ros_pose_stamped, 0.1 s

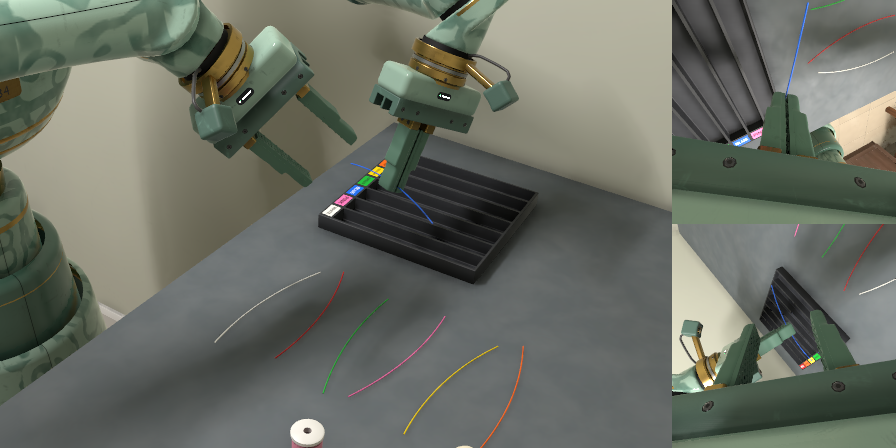R 548 100 170, 45 56 -70, -43 -55 -71, 50. L 554 221 90, -9 -39 -92, -33 -86 40, 1. Camera 1014 -480 579, -51 66 -55, 78 63 4
right_pose: {position: {x: 0.5478, y: 0.0997, z: 0.1701}, orientation: {x: -0.871, y: 0.304, z: -0.129, w: 0.364}}
right_gripper: {position: 0.0500}
left_pose: {position: {x: 0.5535, y: 0.2213, z: 0.0896}, orientation: {x: 0.964, y: -0.173, z: -0.009, w: 0.204}}
left_gripper: {position: 0.0007}

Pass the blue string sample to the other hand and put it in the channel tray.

right_pose: {position: {x: 0.5462, y: 0.0972, z: 0.1739}, orientation: {x: -0.872, y: 0.303, z: -0.128, w: 0.363}}
left_pose: {position: {x: 0.5565, y: 0.2361, z: 0.0844}, orientation: {x: 0.981, y: -0.114, z: -0.006, w: 0.156}}
left_gripper: {position: 0.0030}
